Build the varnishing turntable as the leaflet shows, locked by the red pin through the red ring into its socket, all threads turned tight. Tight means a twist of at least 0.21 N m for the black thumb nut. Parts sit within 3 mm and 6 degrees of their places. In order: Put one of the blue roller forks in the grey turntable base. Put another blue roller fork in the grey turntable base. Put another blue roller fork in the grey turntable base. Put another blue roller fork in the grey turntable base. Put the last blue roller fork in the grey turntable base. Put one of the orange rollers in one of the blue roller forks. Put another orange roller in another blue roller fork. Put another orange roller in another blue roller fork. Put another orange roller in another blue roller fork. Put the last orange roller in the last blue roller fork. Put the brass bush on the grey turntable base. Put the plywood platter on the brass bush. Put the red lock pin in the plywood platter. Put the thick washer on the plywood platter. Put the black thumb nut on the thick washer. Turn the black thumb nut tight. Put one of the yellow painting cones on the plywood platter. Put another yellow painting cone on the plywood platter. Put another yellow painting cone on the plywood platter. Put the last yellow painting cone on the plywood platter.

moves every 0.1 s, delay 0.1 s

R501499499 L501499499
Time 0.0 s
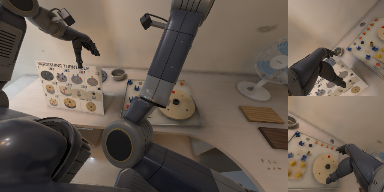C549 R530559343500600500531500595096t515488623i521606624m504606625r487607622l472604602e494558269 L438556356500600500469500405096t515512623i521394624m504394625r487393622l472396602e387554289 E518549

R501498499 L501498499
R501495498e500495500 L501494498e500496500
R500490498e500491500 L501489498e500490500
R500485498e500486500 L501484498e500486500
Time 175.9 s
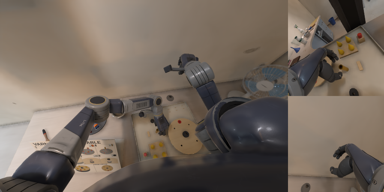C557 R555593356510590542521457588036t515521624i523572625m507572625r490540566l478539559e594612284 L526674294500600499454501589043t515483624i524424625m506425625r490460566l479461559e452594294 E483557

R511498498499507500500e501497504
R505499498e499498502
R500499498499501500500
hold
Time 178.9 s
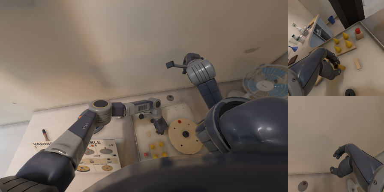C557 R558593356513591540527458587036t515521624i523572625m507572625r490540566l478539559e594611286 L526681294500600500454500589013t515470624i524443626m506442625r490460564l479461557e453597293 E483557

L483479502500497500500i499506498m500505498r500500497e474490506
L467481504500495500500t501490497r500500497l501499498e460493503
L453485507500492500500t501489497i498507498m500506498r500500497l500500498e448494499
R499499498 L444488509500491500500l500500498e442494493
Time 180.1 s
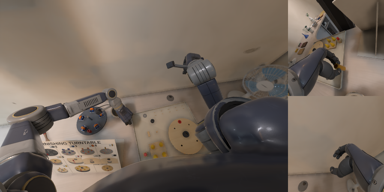C557 R558593356513591540527458587036t515521624i523572625m507572625r490540566l478539559e594612285 L464664305501600500426500568012t515470624i524443626m507443625r490459556l478458551e394586274 E483557

L439491510499490501500e477490475
L439491510500490500500e480490477
L439491510500490500500e484491480
L439491510500490501500e488492484
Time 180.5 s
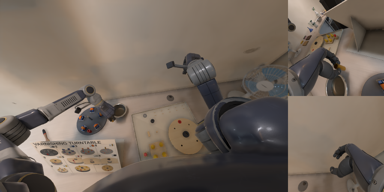C557 R558593356513591540527458587036t515521624i523572625m507572625r490540566l478539559e595612285 L434659310501600500416501554012t515470624i524443626m507443625r490457556l478458551e385582263 E483557

L439492510500491501500e492493489
L441492510500491500500e495493493
L443493510500491500500e498495498
L449495508500492501500e500496503
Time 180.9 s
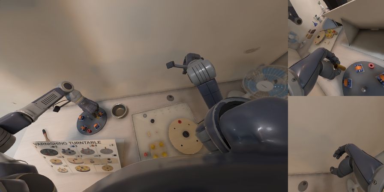C557 R558593356513591540527458587036t515521624i523572625m507572625r490540566l478539559e595612285 L411657314501600500410501543012t515470624i524443626m507443625r490457556l478458551e382579259 E483557

L458496507500493501500e502497506
L471501505500495501500e504501507
L485506502e505504507
L495506500500499501500e503502505
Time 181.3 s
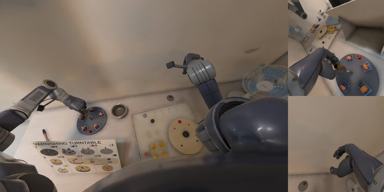C557 R559593356513591540527458587036t515521624i523572625m507572625r490540566l478539559e595612285 L394657317501600500406501534012t515470624i524443626m507443625r490457556l478458551e383579261 E483557

L499502499
hold
hold
hold
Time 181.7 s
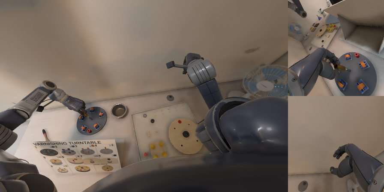C557 R559592356513591540527458587036t515521624i523572625m507572625r490540566l478539559e595611285 L393658317500600500406500534012t515470624i524443626m507443625r490457556l478458551e383579261 E483557

hold
L501499500
L502499500
hold
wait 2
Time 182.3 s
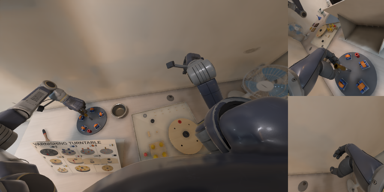C557 R559593356513591540527458587036t515521624i523572625m507572625r490540566l478539559e595612285 L394658318500600500406500534012t515470624i524443626m507443625r490457556l478458551e383579261 E483557

L502502498501500501500
L503504497t502489497i499506498m499506497
L503506497501500501500
L501507498
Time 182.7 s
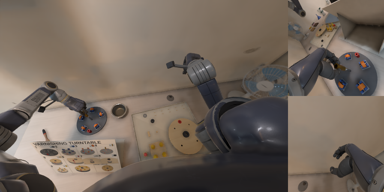C557 R559593356513591540527458587036t515521624i523572625m507572625r490540566l478539559e595612285 L395660317499600501406499534012t516470624i524443626m506443625r490457556l478458551e383580260 E483557

L500510499
L500514499
L501518499
L501522499
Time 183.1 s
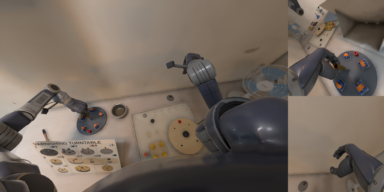C557 R559593356513591540527458587036t515521624i523572625m507572625r490540566l478539559e595612285 L395666317499600501406499534012t516470624i524443626m506443625r490457556l478458551e385584262 E483557

L501524499
L501523499
L500520499e511508511
L500517499
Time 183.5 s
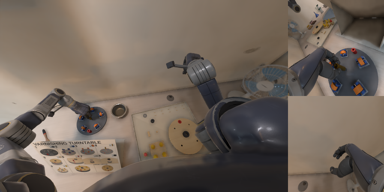C557 R559593356513591540527458587036t515521624i523572625m507572625r490540566l478539559e595612285 L394676317499600501406499534012t516470624i524443626m506443625r490457556l478458551e390589266 E483557

L501511499
L501506499
L500502499
hold
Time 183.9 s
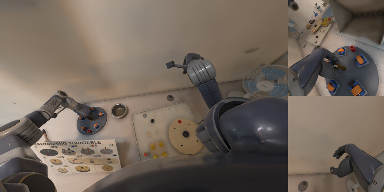C557 R559593356513591540527458587036t515521624i523572625m507572625r490540566l478539559e595612285 L394680317499600501406498534012t516470624i524443626m506443625r490457556l478458551e392591267 E483557

hold
L501500499t500492498i499505498m500504498
Lt500497499i500502499m500501499
Lt500501500i500499500m500499500
Lt500502500i500498500m500498500
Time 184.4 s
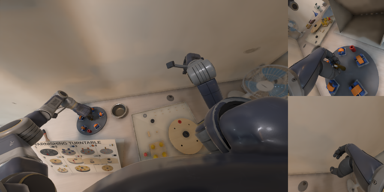C557 R558593356513591540527458587036t515521624i523572625m507572625r490540566l478539559e595612285 L394680317499600501406498534015t516472624i524442626m506442625r490457556l478458551e392591268 E483557

Lt500503500i500497500m500497500
Lt500504500i500496500m500496500
Lt500511500i500485500m500486500r500502504l500502504
Lt500518500i499481500m500479500r500501504l500501503
Lt499521500i499477499m500478500r500502507l501502506
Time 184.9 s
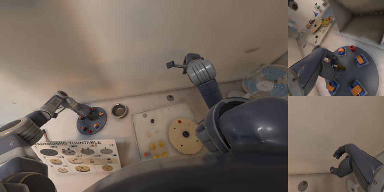C557 R559593356513591540527458587036t515521624i523572625m507572625r490540566l478539559e595612285 L395680317499600501406498534033t516480624i524431626m506431625r490458558l478460553e392591268 E483557

Lt499512500m500484500r500500504l501501504
Lt500504500m500492500r500500503l500500503
Lr500500502l500500502
Lr500500502
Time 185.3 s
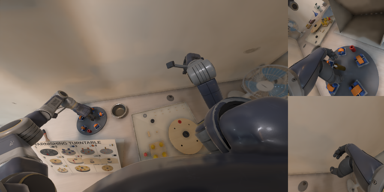C557 R559593356513591540527458587036t515521624i523572625m507572625r490540566l478539559e595612285 L395680317499600501406498534068t515495624i523412625m506412625r490459564l478460558e392591268 E483557

hold
Lr500501501l501500501
L500498499r500501501
hold
L500497499
L501495498
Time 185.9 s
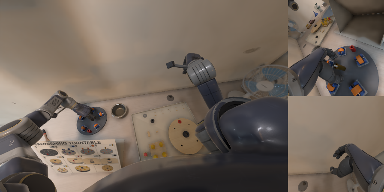C557 R559593356513591540527458587036t515521624i523572625m507572625r490540566l478539559e595612285 L394680317499600501406498534068t515495624i523412625m506412625r490460566l479461559e392591267 E483557

L501488498
L501480499
L506469499
L514463497500499500500e482480484
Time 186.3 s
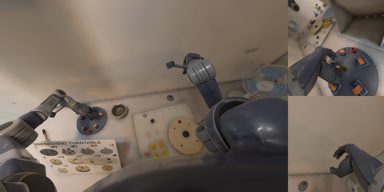C557 R559593356513591540527458587036t515521624i523572625m507572625r490540566l478539559e595612285 L396671317499600501406498534068t515495624i523412625m506412625r490460566l479461559e387587263 E483557

L531467493500497500500e483483480
L549475490500495500500e487490480
L559482490500494499500e492496485
L561488489500494499500e496500492
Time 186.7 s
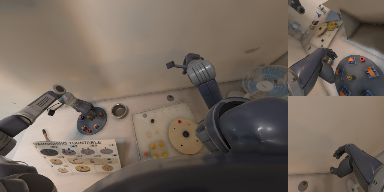C557 R559593356513591540527458587036t515521624i523572625m507572625r490540566l478539559e595612285 L411661315498600501404498529068t515495624i523412625m506412625r490460566l479461559e381581255 E483557

L562493489500495499500e500503497
L562496489500495499500e503504503
L562498489500494499500e505505508
L562499489500494499500e507506512
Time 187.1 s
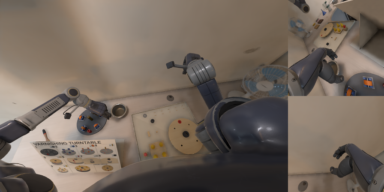C557 R558593356513591540527458587036t515521624i523572625m507572625r490540566l478539559e594612285 L437659310498600501402498521068t515495624i523412625m506412625r490460566l479461559e381582255 E483557

L562500489500494499500e510507517
L562501489500494500500e513506522
L562502489500494500500e516506526
L562503489500494499500e520506529
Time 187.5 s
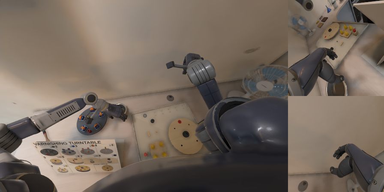C557 R558593356513591540527458587036t515521624i523572625m507572625r490540566l478539559e594612285 L464659306498600500401498512068t515495624i523412625m506412625r490460566l479461559e387584265 E483557

L561504489500494499500e524506531
L561504489501494499500e529507533
L561504489501494499500e535508533
L561505489500494499500e540509532
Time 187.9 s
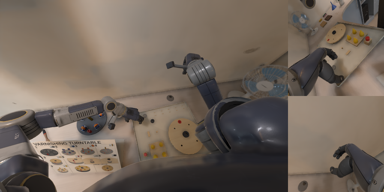C557 R558593356513591540527458587036t515521624i523572625m507572625r490540566l478539559e594611285 L491660301499600500400499503068t515495624i523412625m506412625r490460566l479461559e400587279 E483557

L560506489500494500500e545513528
L560507490501494500500e549517522
L561508490501494499500e551519516
L561508490501494499500e554520511
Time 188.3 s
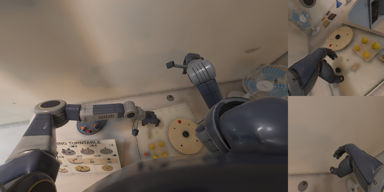C557 R558593356513591540527458587036t515521624i523572625m507572625r490540566l478539559e594612285 L518663297499600499400499495068t515495624i523412625m506412625r490460566l479461559e421594289 E483557

L560509490501494500500e556519507
L559510490501494500500e557516503
L559511491501494499500e558512499
L559511491501494499500e560508495
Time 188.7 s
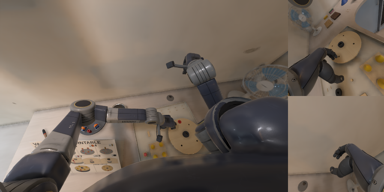C557 R558593356513591540527458587036t515521624i523572625m507572625r490540566l478539559e594611285 L544667292499600499401499487068t515495624i523412625m506412625r490460566l479461559e446600291 E483557

L557512491501494500500e560505490
L554514491501494500500e558502486
L546514493501495499500e550500485
L536513495501496499500e540499484
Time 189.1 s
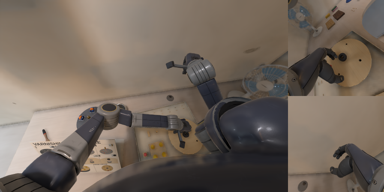C557 R558593356513591540527458587036t515521624i523572625m507572625r490540566l478539559e594612286 L569673288499600499402499479068t515495624i523412625m506412625r490460566l479461559e470601286 E483557

L522512498501497499500
L510512500
L502508501
hold
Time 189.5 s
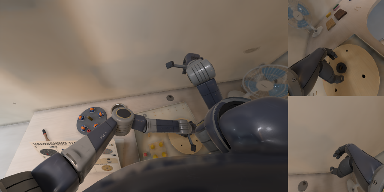C557 R558593356513591540527458587036t515521624i523572625m507572625r490540566l478539559e594612286 L578678287500600500403500476068t515495624i523412625m506412625r490460566l479461559e478601282 E483557

L499499501500499500500
hold
hold
Le504492504
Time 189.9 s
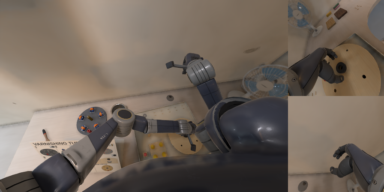C557 R558593356513591540527458587036t515521624i523572625m507572625r490540566l478539559e594612285 L578679287500600500403500475068t515495624i523412625m506412625r490460566l479461559e478601282 E483557

Le507484508
Le509480509
Le510480507
L500499498e511481505
